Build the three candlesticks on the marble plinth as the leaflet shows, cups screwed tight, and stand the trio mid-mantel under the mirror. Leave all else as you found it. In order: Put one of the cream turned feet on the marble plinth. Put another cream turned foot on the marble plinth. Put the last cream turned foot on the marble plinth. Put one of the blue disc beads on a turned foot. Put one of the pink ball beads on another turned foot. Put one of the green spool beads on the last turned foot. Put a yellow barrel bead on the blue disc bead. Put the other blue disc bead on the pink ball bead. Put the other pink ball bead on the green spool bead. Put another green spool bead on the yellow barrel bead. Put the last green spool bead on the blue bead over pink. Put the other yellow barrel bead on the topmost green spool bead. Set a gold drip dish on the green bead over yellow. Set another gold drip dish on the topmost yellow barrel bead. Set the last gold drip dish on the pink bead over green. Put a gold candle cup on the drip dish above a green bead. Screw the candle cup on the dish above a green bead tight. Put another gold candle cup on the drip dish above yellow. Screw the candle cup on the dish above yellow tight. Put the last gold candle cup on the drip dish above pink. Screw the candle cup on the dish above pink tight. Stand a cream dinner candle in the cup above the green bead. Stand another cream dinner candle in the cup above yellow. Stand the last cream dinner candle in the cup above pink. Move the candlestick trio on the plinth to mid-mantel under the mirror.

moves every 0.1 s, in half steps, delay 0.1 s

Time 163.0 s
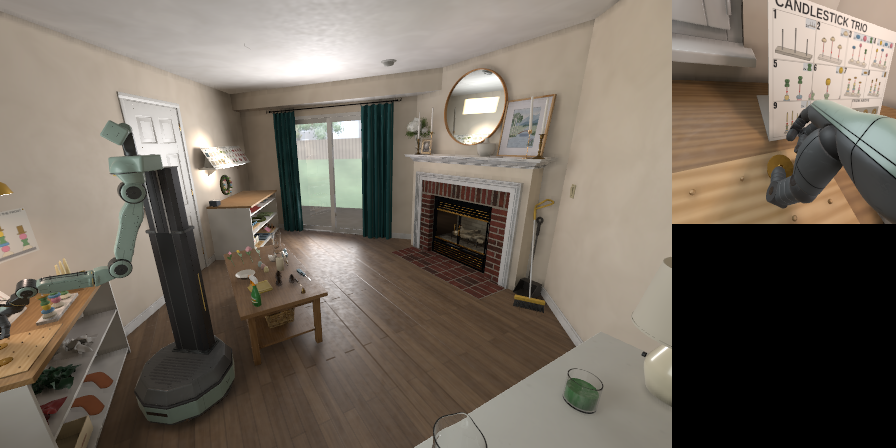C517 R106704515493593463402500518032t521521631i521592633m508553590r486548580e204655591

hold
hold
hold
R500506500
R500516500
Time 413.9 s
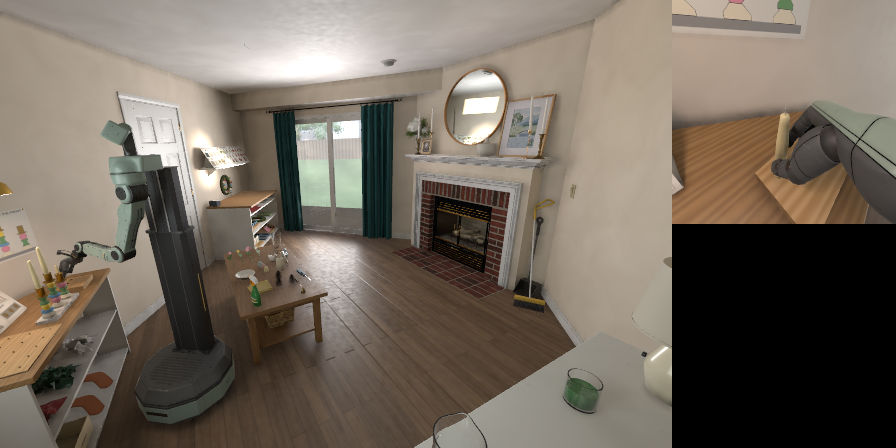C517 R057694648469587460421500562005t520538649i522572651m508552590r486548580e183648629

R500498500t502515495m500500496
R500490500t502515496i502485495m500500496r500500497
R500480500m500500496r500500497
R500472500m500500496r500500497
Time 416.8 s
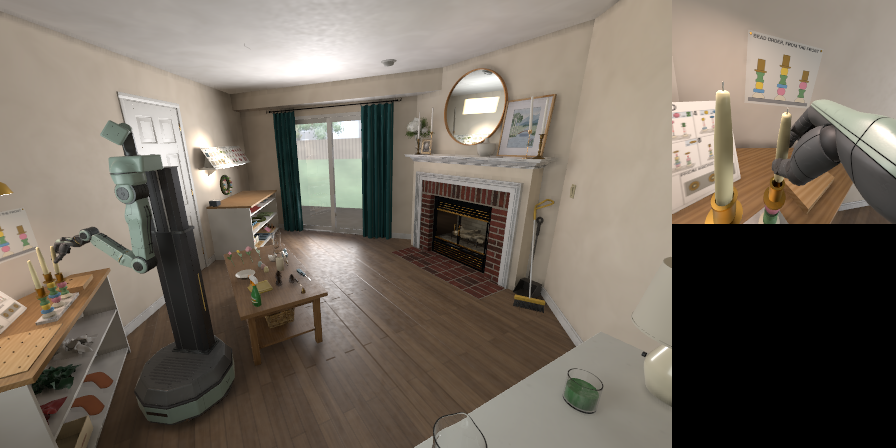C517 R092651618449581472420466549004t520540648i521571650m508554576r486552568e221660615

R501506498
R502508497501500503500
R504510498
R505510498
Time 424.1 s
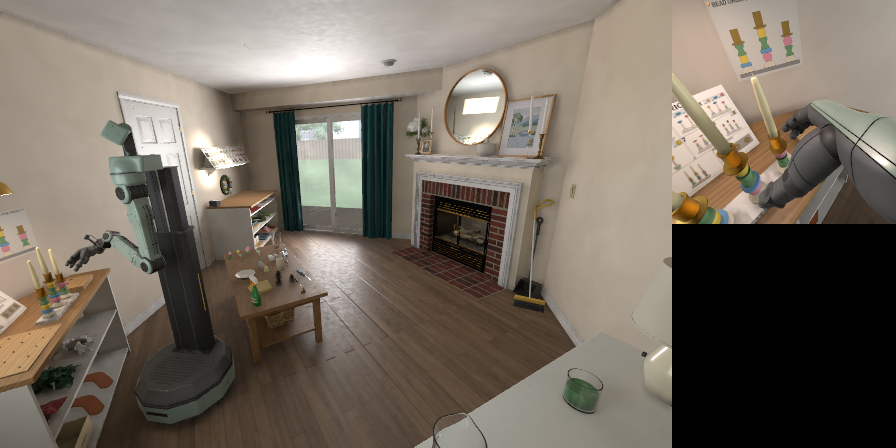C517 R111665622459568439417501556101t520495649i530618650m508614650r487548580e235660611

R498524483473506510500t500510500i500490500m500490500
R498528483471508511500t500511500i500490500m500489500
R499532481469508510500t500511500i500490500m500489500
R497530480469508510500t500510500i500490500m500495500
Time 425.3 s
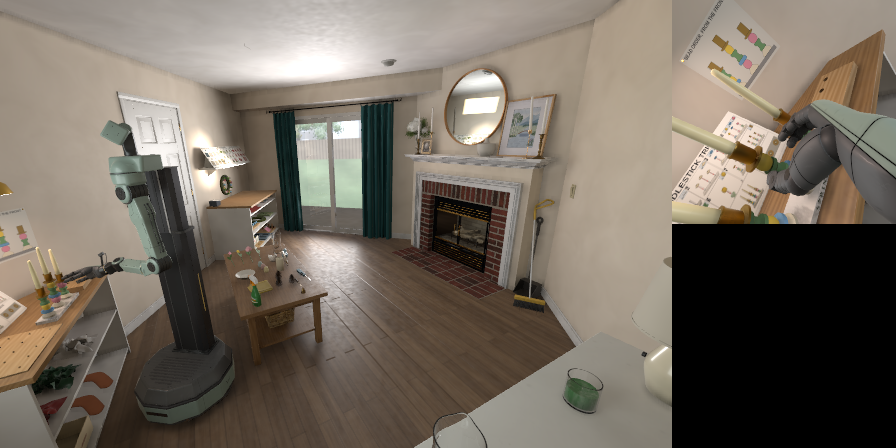C517 R108680610440511421424521561054t520520649i530593650m508593650r487548579e247659607

hold
hold
hold
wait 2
R494500490
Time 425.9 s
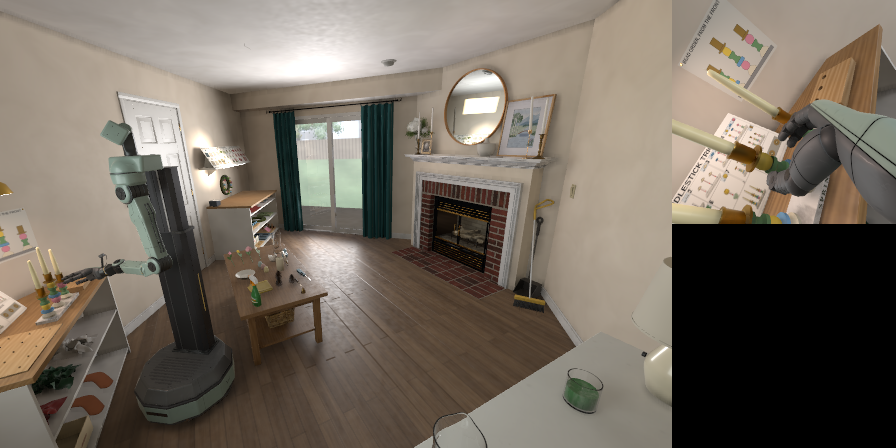C517 R108680609439509421424522561056t520519648i530594650m508593650r487548580e247659607

R484500479
R473500466
R467500456
R465500453
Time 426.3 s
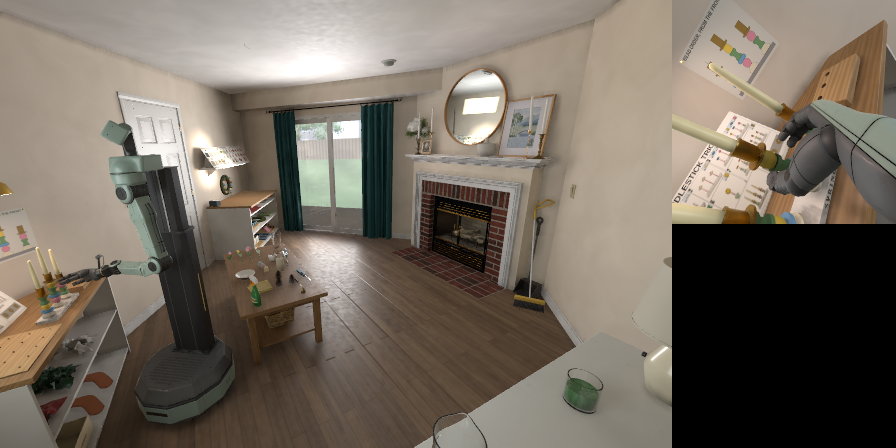C517 R105680605439509421424522561056t520519648i530594650m508593650r487548580e246659609

R466500455
R472498464
R481500473
R485500482
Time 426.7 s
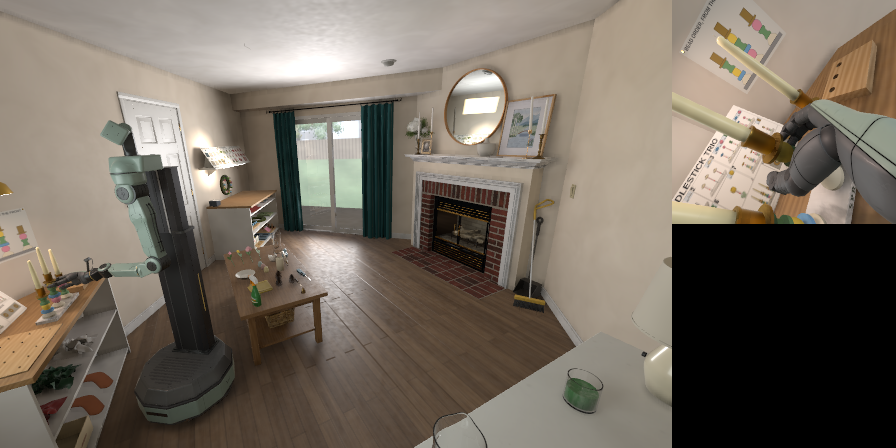C517 R098680595439509421424522561056t520519648i530594650m508593650r487548580e241660613

R489498487
R495500493
hold
R500500500
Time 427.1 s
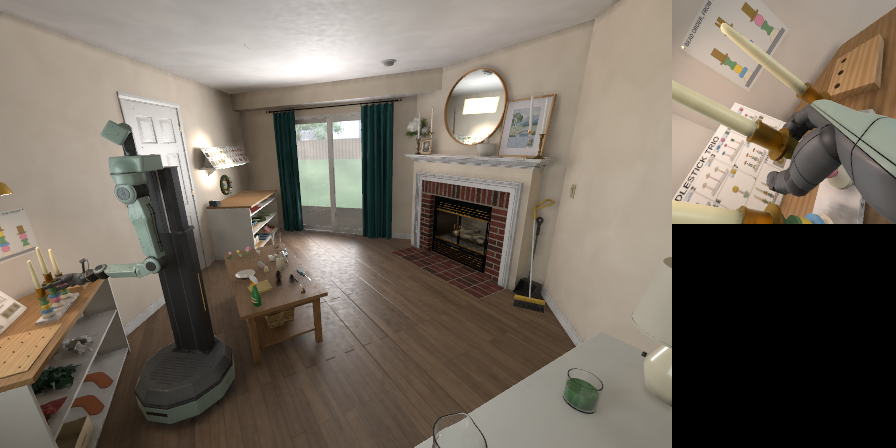C517 R095680592439509421424522561056t520519648i530594650m508593650r487548580e239660613

Rt500502500i500498500m500498500
Rt500505500i500495500m500495500
hold
Rt500504500i500495500m500495500
Rt500503500i500495500m500495500
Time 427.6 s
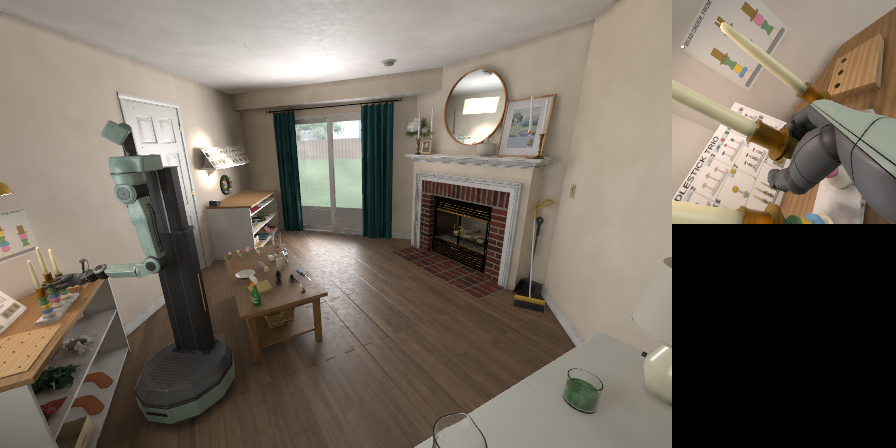C517 R095680592439509421424522561047t520523648i530589650m508589650r487548580e239660613

Rt500503500i500495500m500495500
Rt500503500i500495500m500495500
Rt499504500i500495500m500495500
Ri500495500m500495500
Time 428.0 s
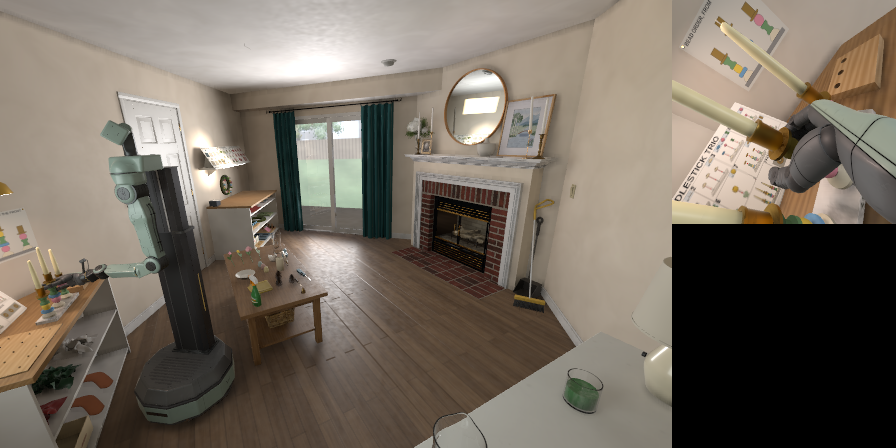C517 R095680592439509421424522561037t520527648i530583650m508582650r487548580e239660613

Rt500504500i500495500m500495500
Rt500504500i500495500m500495500
Rt500504500i500495500m500495500
Rt500504500i500495500m500495500
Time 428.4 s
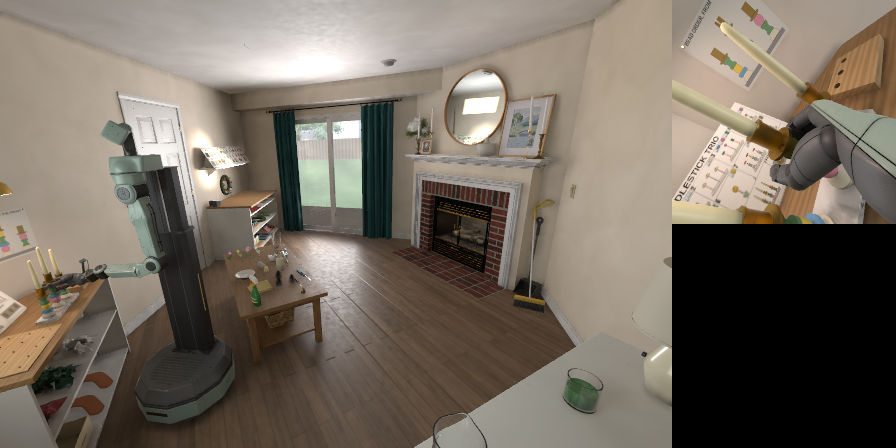C517 R095680592439509421424522561026t519531649i530576650m508576650r487548580e239660613

Rt500504500i500495500m500495500
Rt500505500i500495500m500495500
Rt500505500i500495500m500495500
Rt500505500i500499500m500500499
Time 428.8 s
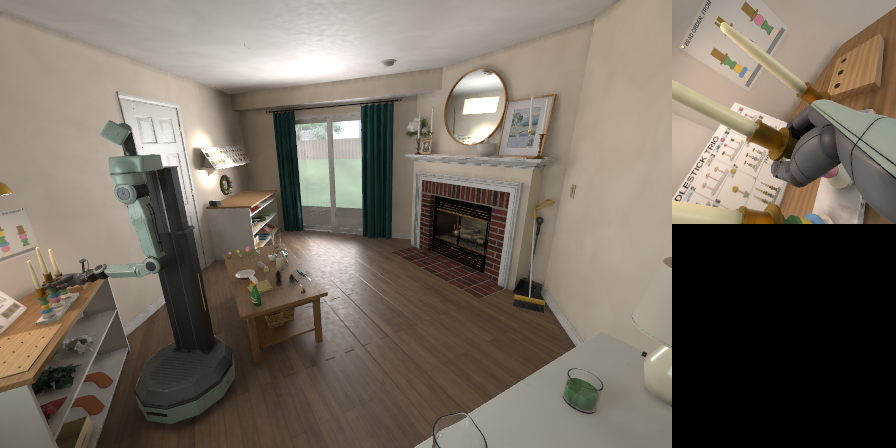C517 R095680592439509421424522561015t520537649i531571650m508570650r487548580e239660613

Rt500505500i500500499m500501499
Rt500505500
Rt500505500
Rt500505500
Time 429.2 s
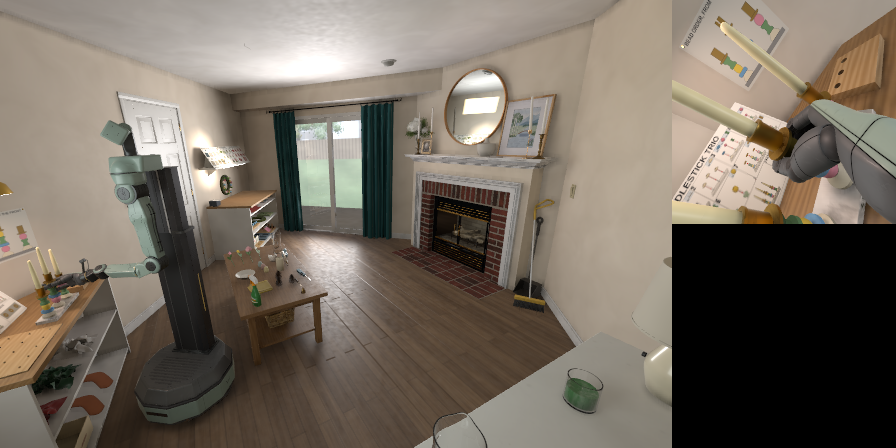C517 R095680592439509421424522561009t520543649i531571650m508571650r487548580e239660613

Rt500505500i500501500
Rt500503499i500499500m500498500
Rt501511496i499494498m500494498r500500497
Rt502518493i498490497m499490496r500500496
Rt502518492i498490496m499490495
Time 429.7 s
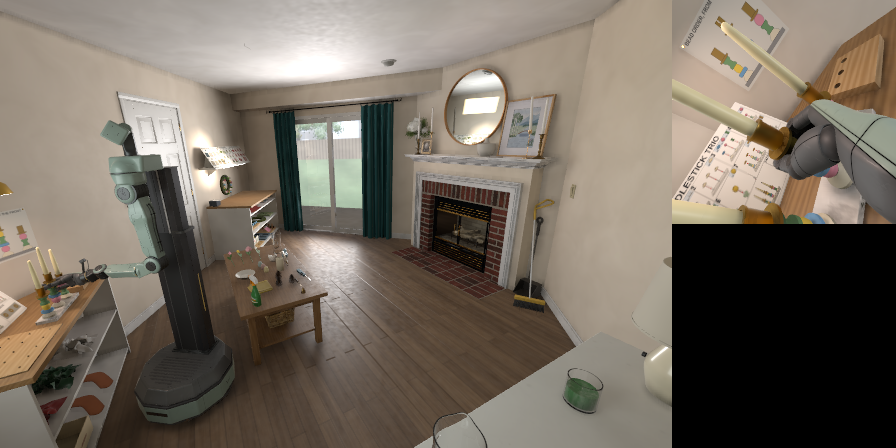C517 R095680592439509421424522561003t520548648i531570649m508570650r487549578e239660613

Rt501517494r500500497
Rt501515494r500500497
Ri499493498r500500497
R502496504r500501497
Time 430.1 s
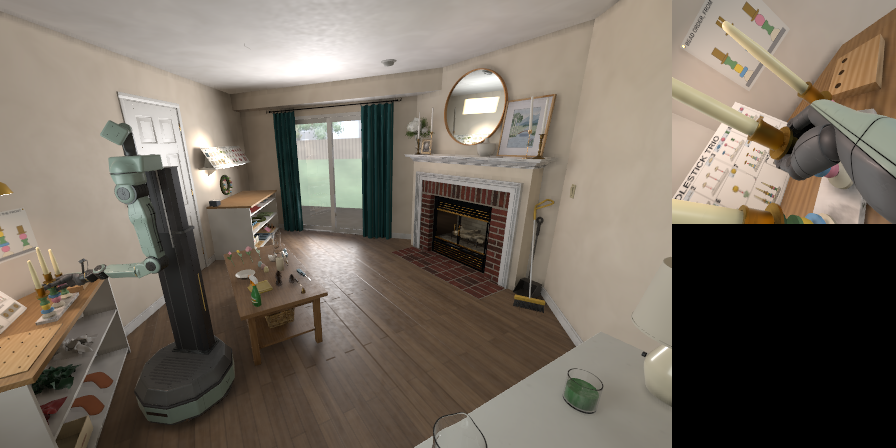C517 R095680592439509421424521561000t520550647i530568648m508568648r487549574e239660613

R502490504
R502484505t502514495r500501497
R502478505
R502468505t505513496i499493498r500501497
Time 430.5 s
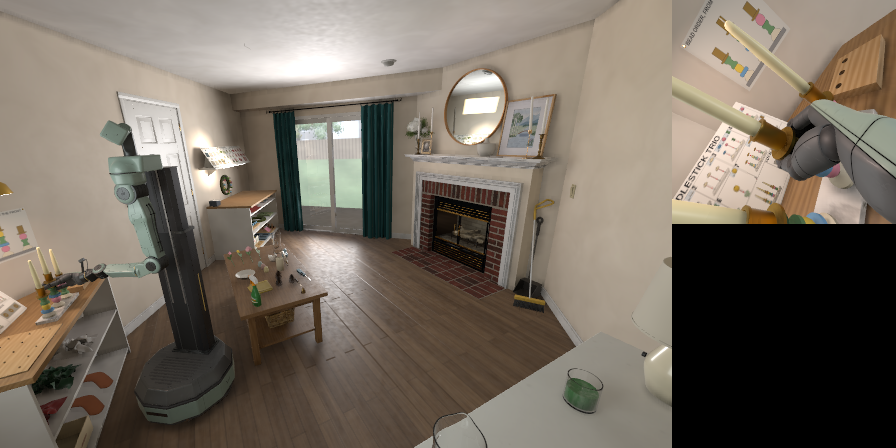C517 R095679591439510421424522561000t517551646i530567648m507567648r487550570e239660613

R500456504
R498438503t504514495i499494498r499501497
R501426503
R502420504
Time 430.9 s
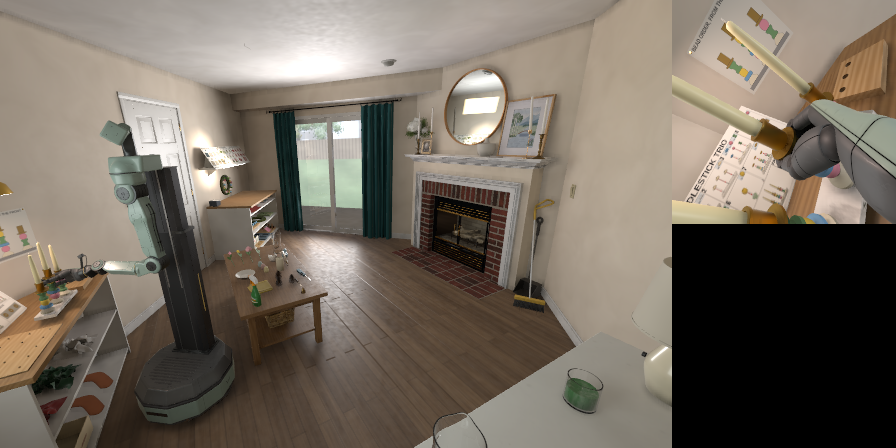C517 R095671592439508421424523561000t518551646i530567648m507567648r486552569e240660613

R502424504
R501430503
R501438503
R502454501
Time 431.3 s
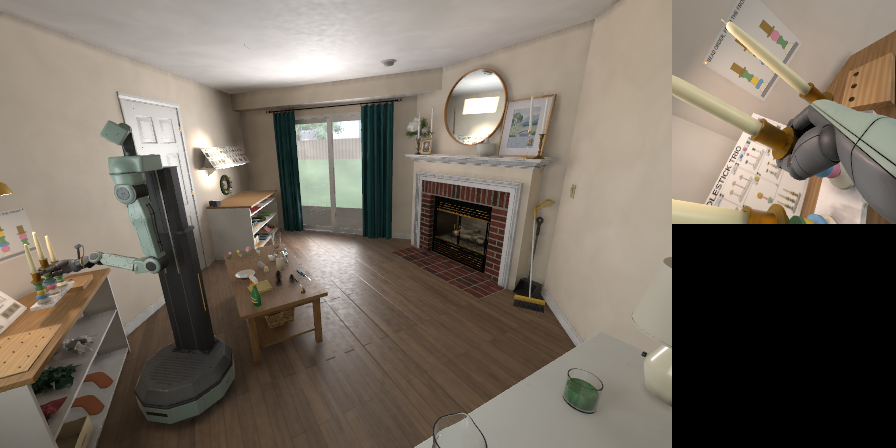C517 R095657592439508421424523561000t518551646i530567648m507567648r486553568e240660613

R504470500
R504480500
hold
hold
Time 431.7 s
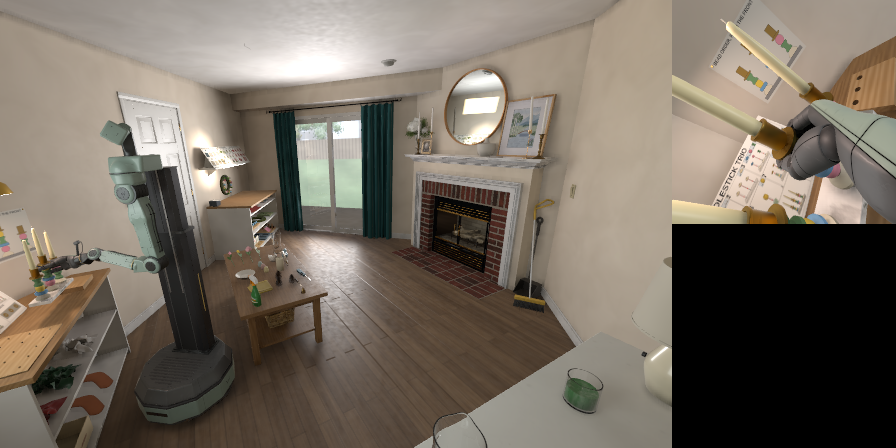C517 R095653592439508421424522561000t518551646i530567648m507567648r486552568e239660613

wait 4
R505490503
hold
hold
hold
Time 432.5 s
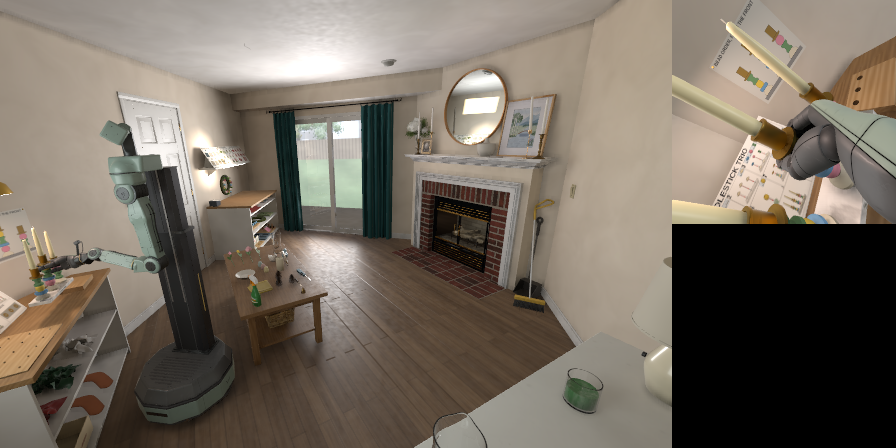C517 R095653592439508421424522561000t518551646i530567648m507567648r486553568e239660613

hold
E509499
E527497
E551494
E576491
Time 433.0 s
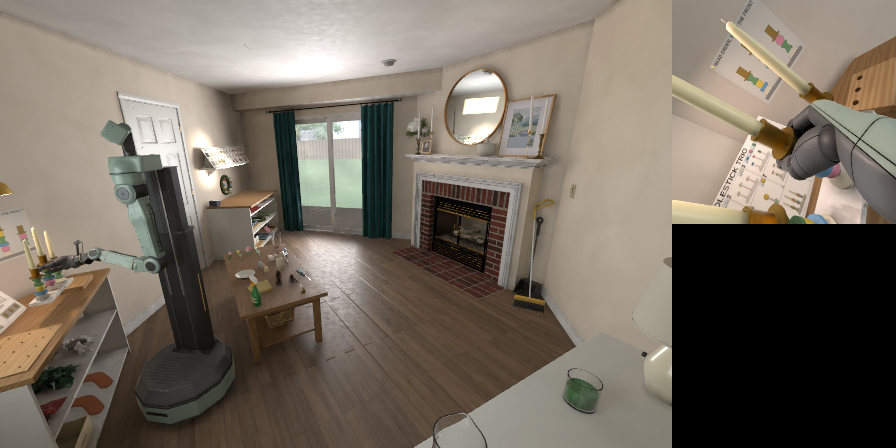C517 R095653592439508421424522561000t518551646i530567648m507567648r486553568e239660613

E601487
E623484
E642482
E657480
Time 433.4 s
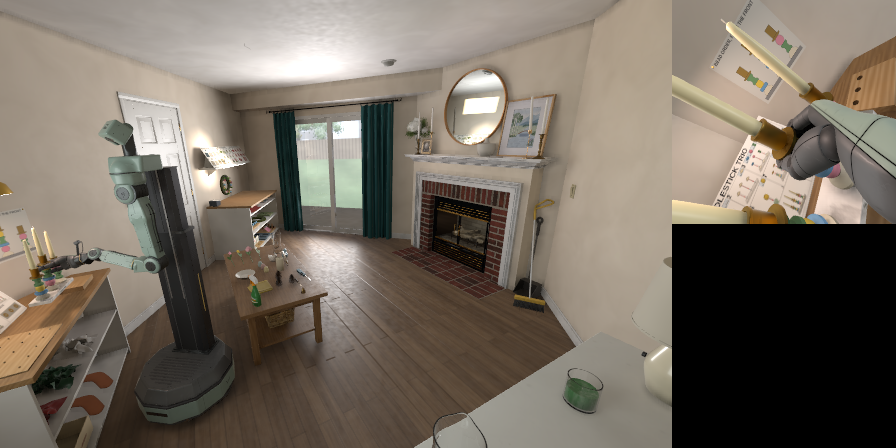C517 R095653592439508421424522561000t518551646i530567648m507567648r486553568e239660613

E668479
E674478
E676478
E673478
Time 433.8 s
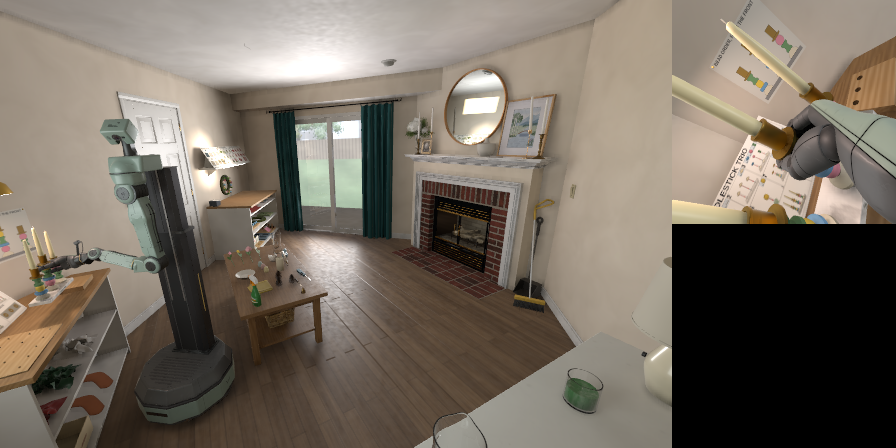C517 R095653592439508421424522561000t518551646i530567648m507567648r486553568e239660613

E665479
E652480
E635482
E615485
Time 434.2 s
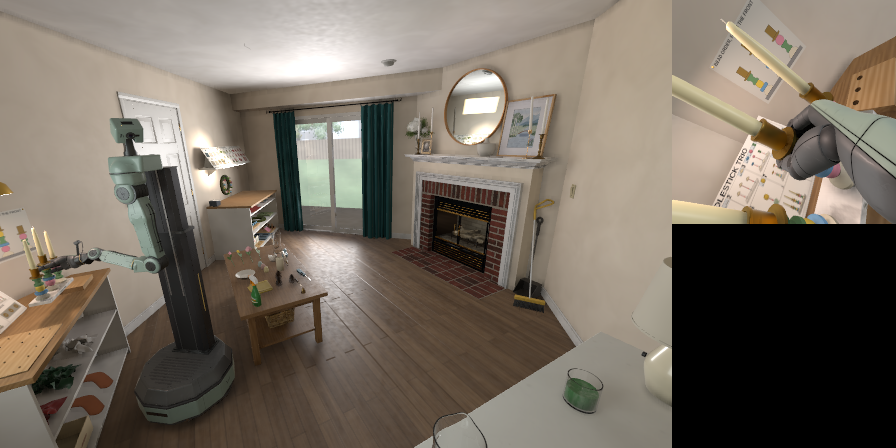C517 R095653592439508421424522561000t518551646i530567648m507567648r486553568e239660613

E592488
E566492
E539495
hold
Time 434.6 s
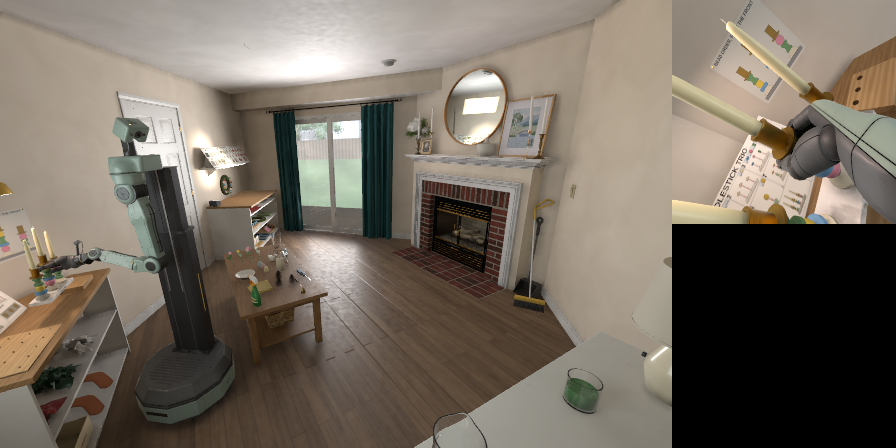C517 R095653592439508421424522561000t518551646i530567648m507567648r486553568e239660613

hold
hold
hold
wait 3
E490500
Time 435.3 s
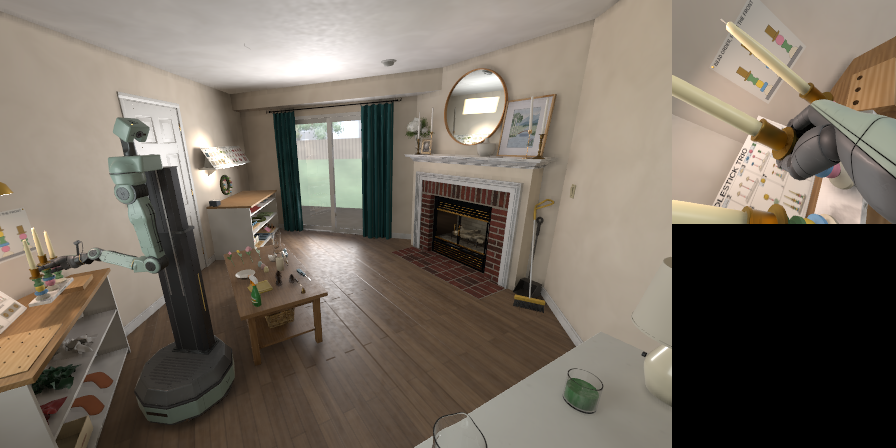C517 R095653592439508421424522561000t518551646i530567648m507567648r486553568e239660613

E470498
E442496
E414494
E387492
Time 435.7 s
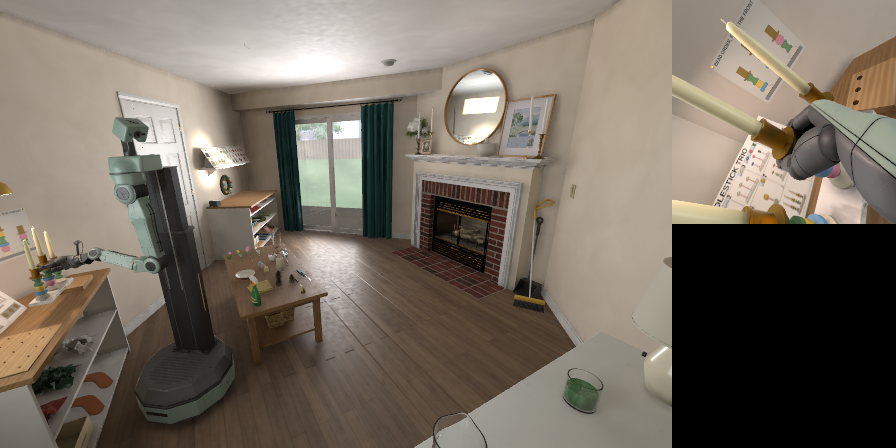C517 R095653592439508421424522561000t518551646i530567648m507567648r486553568e239660613

E365490
E348489
E337488
E332488
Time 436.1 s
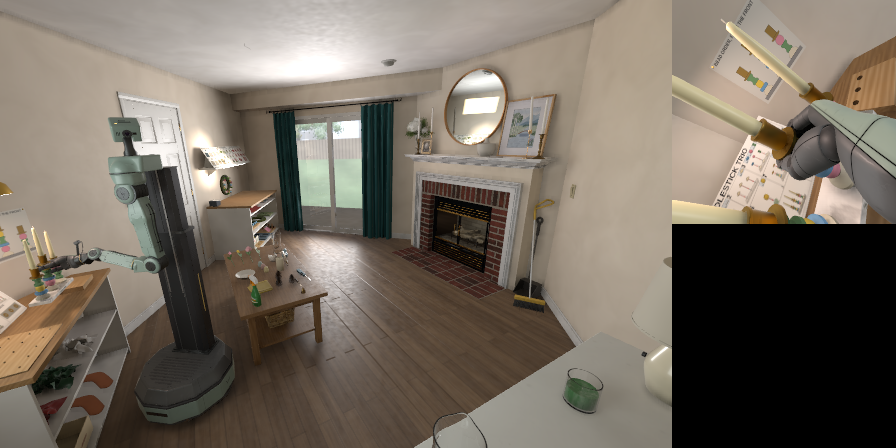C517 R095653592439508421424522561000t518551646i530567648m507567648r486553568e239660613

E334488
E343488
E357489
E377491
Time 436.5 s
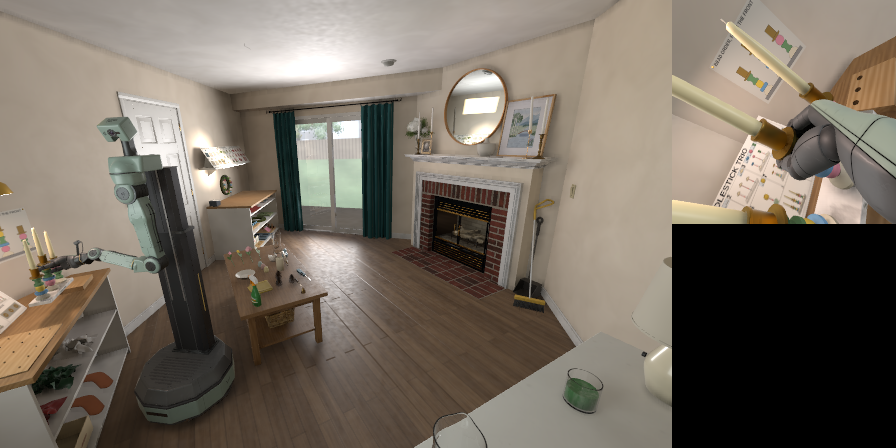C517 R095653592439508421424522561000t518551646i530567648m507567648r486553568e239660613

E402493
E431495
hold
hold
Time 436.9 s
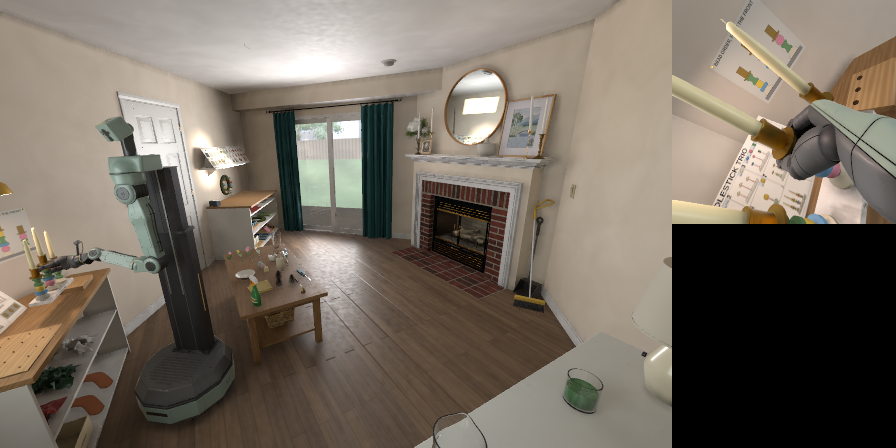C517 R095653592439508421424522561000t518551646i530567648m507567648r486553568e239660613

hold
hold
hold
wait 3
B501500501
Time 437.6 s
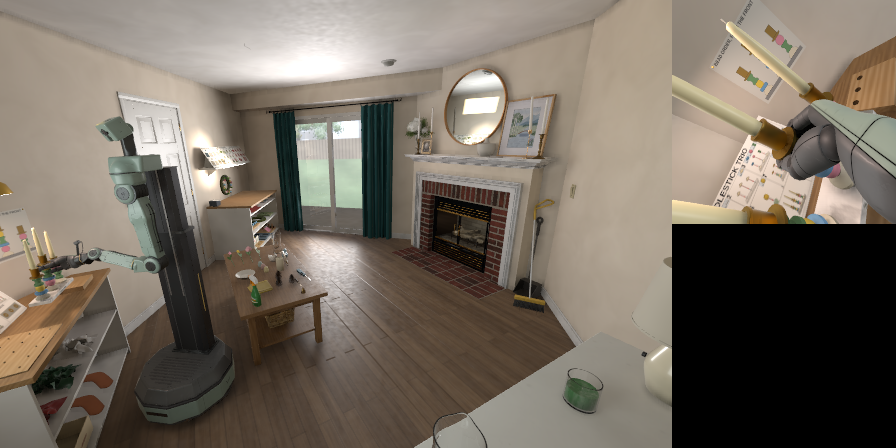C517 R095653592439508421424522561000t518551646i530567648m507567648r486553568e239660613

B502500504
B503500507
B504500509
B506500511
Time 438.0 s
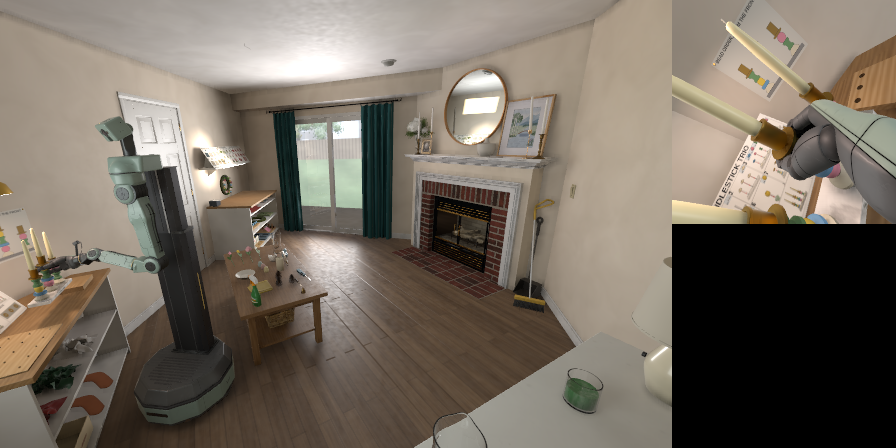C517 R096653589440508420423522560000t518551646i530567648m507567648r486553568e239660612

B507500513
R505492501504500500500 B507500514
B507500515
R504490502503500498500 B508500516
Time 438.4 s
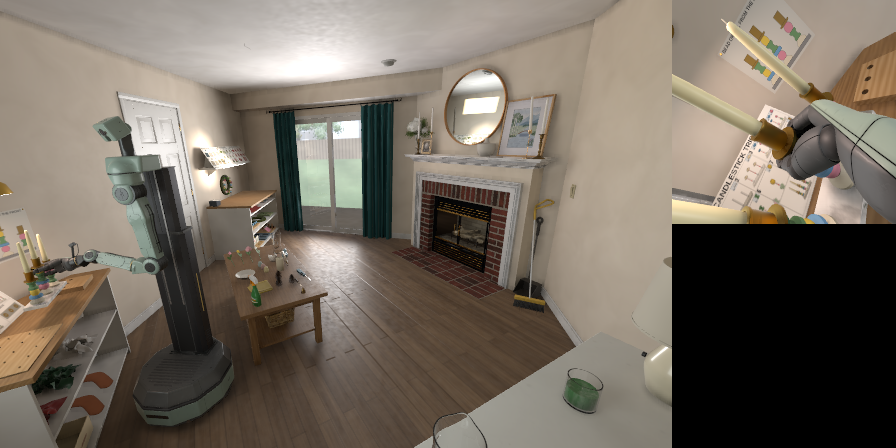C517 R097653581444508418421522557000t518551646i530567648m507567648r486553568e240660610

B508500517
B508500516
B508500515
B507500514
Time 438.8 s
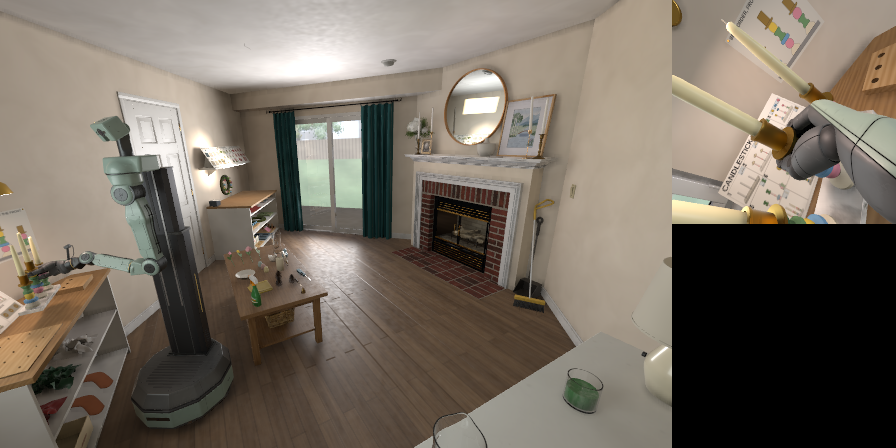C517 R100653570448509415418522553000t518551646i530567648m507567648r486553568e240660607

B506500513
B505500512
B505500509
B503500507
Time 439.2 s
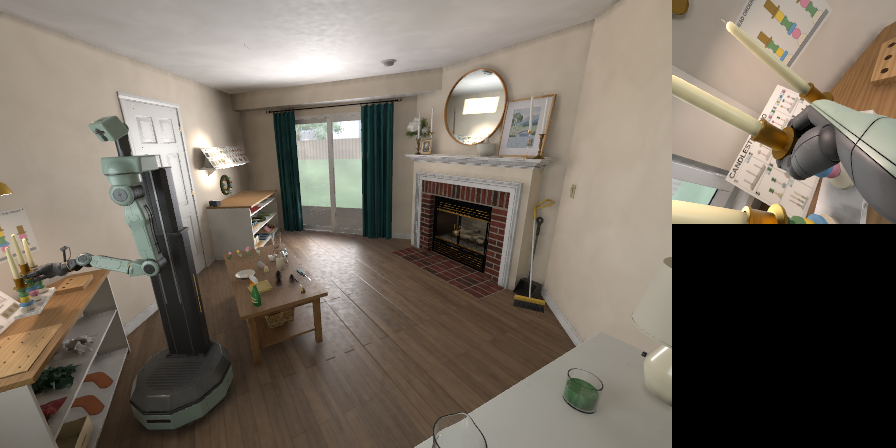C517 R102653563451509413416522550000t518551646i530567648m507567648r486553568e241660605

B502500504
hold
B501500502
B502500504
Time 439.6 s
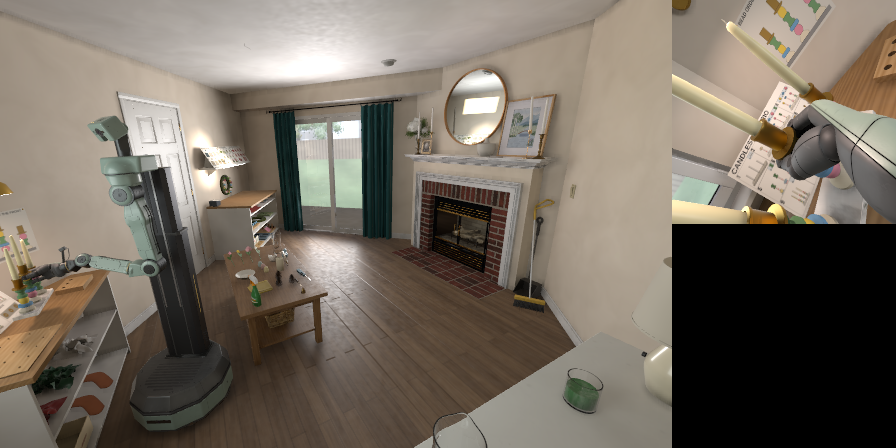C517 R102653561452509413416522549000t518551646i530567648m507567648r486553568e241660604

B503500507
B504500509
B506500512
B507500513
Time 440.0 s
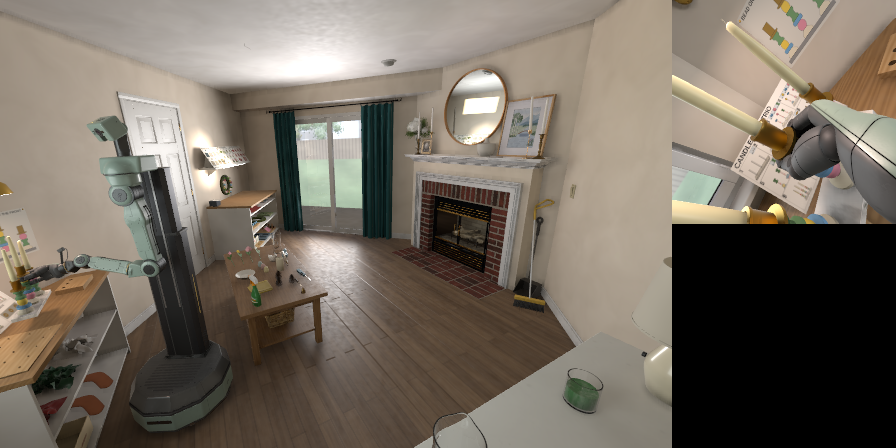C517 R104653556454509412414522547000t518551646i530567648m507567648r486553568e242660603

B507500514
B507500516
B508500517
B508500516
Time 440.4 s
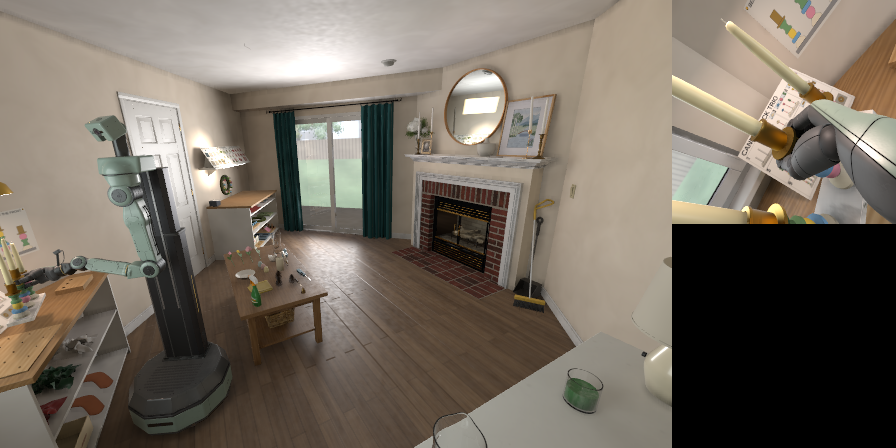C517 R107653547458509410412522543000t518551646i530567648m507567648r486553568e243660600

B508500516
B508500516
B507500514
B506500512
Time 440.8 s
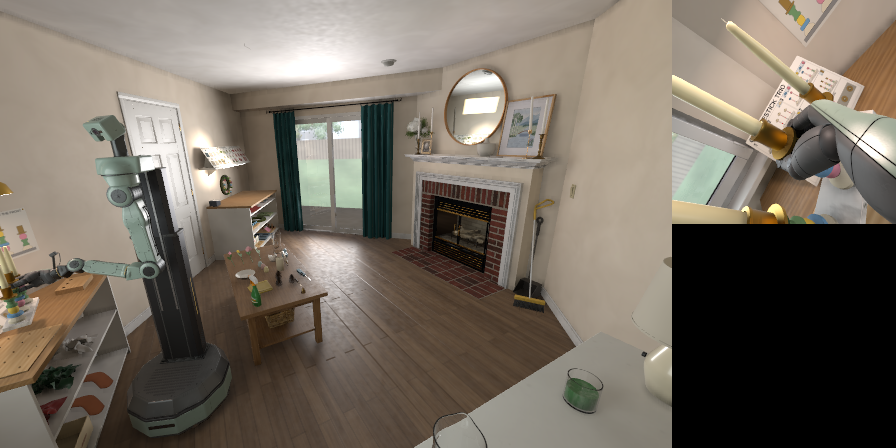C517 R111653538463509408410522538000t518551646i530567648m507566648r486553568e244660597

B505500511
B504500509
B503500506
B502500504
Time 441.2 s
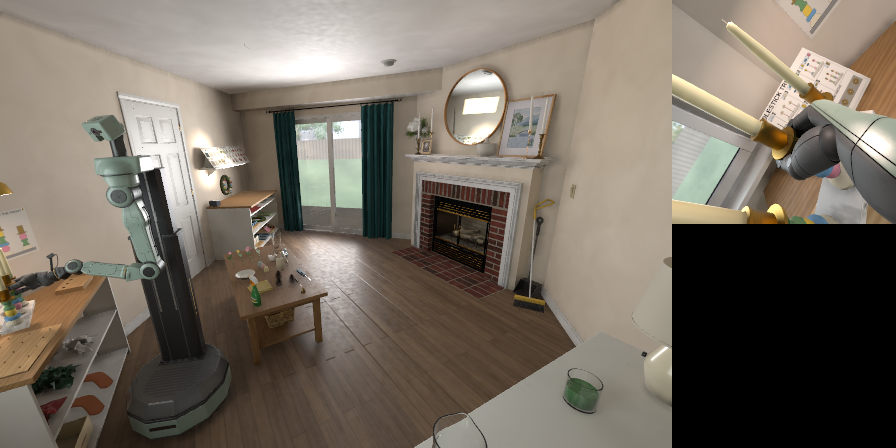C517 R114653532465509407409522536000t518551646i530567648m507566648r486553568e245660595

hold
B501500502
B502500504
B504500507
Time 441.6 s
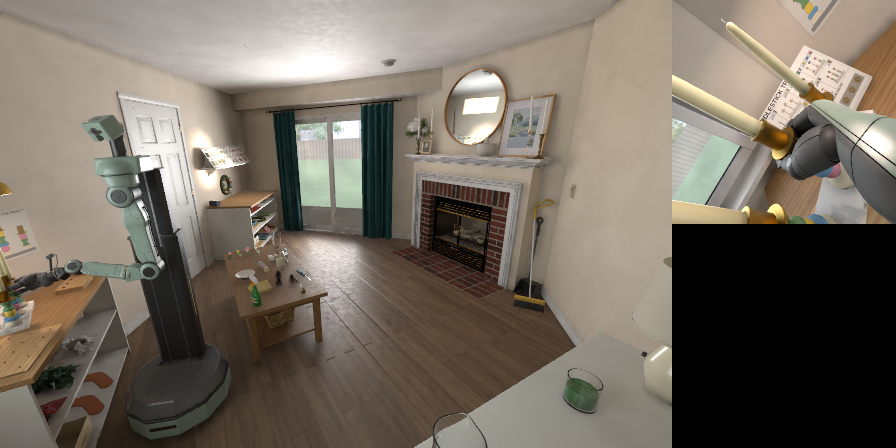C517 R114653531466509406409522535000t518551646i530567648m507566648r486553568e245660595

B505500510
B506500512
B506500513
B507500515
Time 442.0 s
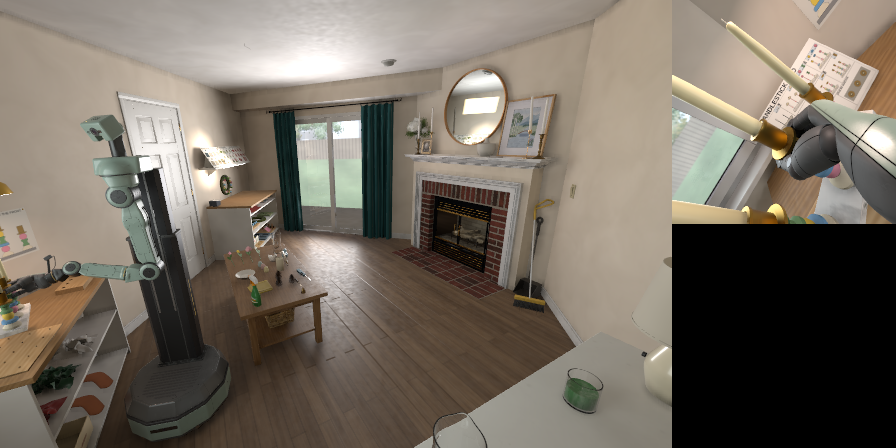C517 R117653524469509405408522532000t518551646i530567648m507566648r486553568e246660593

B508500516
B508500516
B508500516
B508500517
